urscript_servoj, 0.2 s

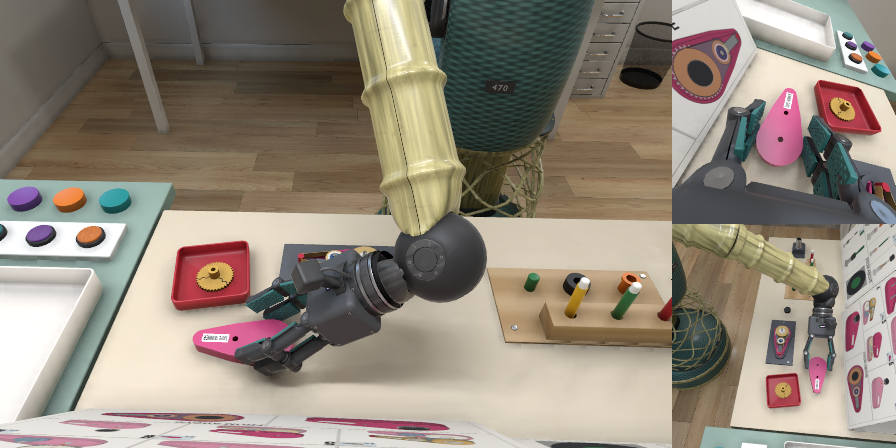R joints 131 8 19 86 104 78 131, 868 -322 833, 10 -79 -61, -99 -12 0, 58. Torso joints 394. Camera 1164 -184 1311, -71 -12 -69, -17 99 -1
servoj([2.2895, 0.1367, 0.3238, 1.5051, 1.8109, 1.3538, 2.2825])
rq_move(123)
set_torso([0.394])

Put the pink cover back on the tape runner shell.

servoj([2.3126, 0.1380, 0.3300, 1.5106, 1.8190, 1.3670, 2.2694])
rq_move(145)
